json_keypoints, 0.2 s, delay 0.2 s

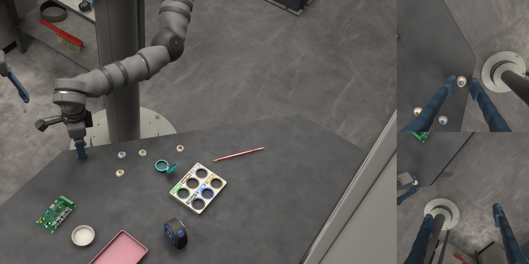R 510 -307 995, 0 0 -100, 19 -98 0, 124. L 555 -107 821, 0 0 -100, -99 -15 0, 28. Camera 1432 63 2048, -60 12 -79, 10 99 7
{"right": {"points": [509.4, -307.2, 1115.1, 495.9, -236.4, 995.1, 523.2, -377.8, 995.1]}, "left": {"points": [554.9, -107.1, 940.7, 531.4, -110.9, 820.6, 579.0, -103.9, 820.7]}}

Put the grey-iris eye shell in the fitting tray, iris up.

{"right": {"points": [509.5, -307.2, 1115.0, 495.9, -236.5, 995.0, 523.2, -377.9, 995.0]}, "left": {"points": [545.7, -108.2, 934.8, 527.1, -111.3, 813.8, 574.7, -104.2, 816.0]}}
